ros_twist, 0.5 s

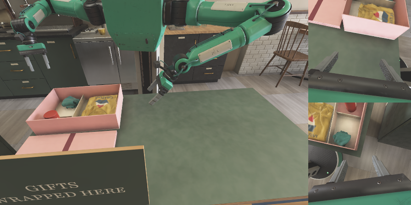R 384 -474 218, 28 21 -94, 65 -76 2, 65. L 407 153 132, 20 -63 -75, -95 -30 1, 109. Base. Camera 985 304 541, -77 -18 -61, -21 98 -2

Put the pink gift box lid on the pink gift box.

right_twist: {linear: {x: 0.102, y: 0.088, z: -0.005}, angular: {x: -0.06, y: 0.10, z: -0.11}}
right_gripper: {position: 0.065}
left_twist: {linear: {x: 0.000, y: 0.000, z: 0.000}, angular: {x: 0.00, y: 0.00, z: 0.00}}
left_gripper: {position: 0.109}
cmd_vel: {linear: {x: 0.000, y: 0.000}, angular: {z: 0.000}}
